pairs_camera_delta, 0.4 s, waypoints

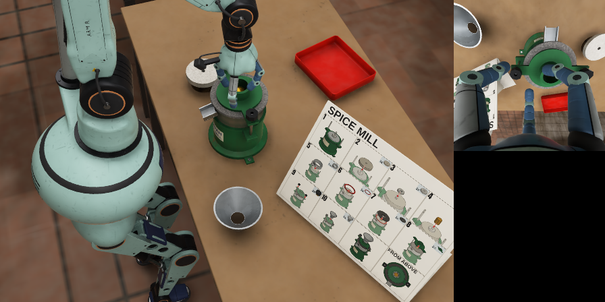R 24 -150 1342, 0 58 81, 19 -80 57, 59, tips 0 -44 147, 29 17 147, -29 17 147. Base. Camera 1275, 0 -58 -82

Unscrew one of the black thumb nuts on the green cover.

position x=-11 y=-85 z=+55 rotation rx=+0.5 ry=+0.0 rz=+0.0 grip=-21 thumb thumb_x=+0 thumb_y=+13 thumb_z=-2 index index_x=-10 index_y=-6 index_z=-3 middle middle_x=+11 middle_y=-6 middle_z=-3 | base forward=+0 left=+0 turn_left=+0.0
